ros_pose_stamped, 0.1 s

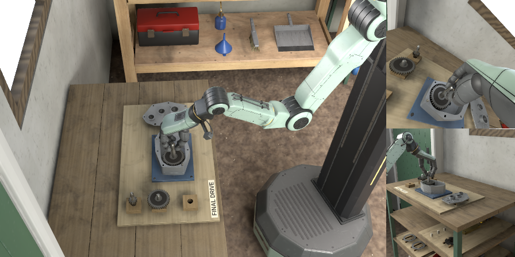R 700 -74 128, 5 -2 -100, 87 -48 5, 3, tips 20 46 148, 28 73 151, 5 63 150, -16 63 146. Camera 1005 838 1371, -24 -59 -77, -93 38 0
pose: {position: {x: 0.7000, y: -0.0742, z: 0.1284}, orientation: {x: 0.861, y: 0.508, z: 0.017, w: 0.020}}
gripper: {position: 0.0034}
thumb: {thumb_x: 0.0196, thumb_y: 0.0458, thumb_z: 0.1481}
index: {index_x: 0.0280, index_y: 0.0732, index_z: 0.1505}
middle: {middle_x: 0.0054, middle_y: 0.0635, middle_z: 0.1497}
ring: {ring_x: -0.0161, ring_y: 0.0628, ring_z: 0.1457}

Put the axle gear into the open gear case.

pose: {position: {x: 0.6997, y: -0.0751, z: 0.1213}, orientation: {x: 0.861, y: 0.508, z: 0.019, w: 0.021}}
gripper: {position: 0.0000}
thumb: {thumb_x: 0.0207, thumb_y: 0.0658, thumb_z: 0.1407}
index: {index_x: 0.0265, index_y: 0.0553, index_z: 0.1441}
middle: {middle_x: 0.0060, middle_y: 0.0599, middle_z: 0.1480}
ring: {ring_x: -0.0161, ring_y: 0.0632, ring_z: 0.1457}
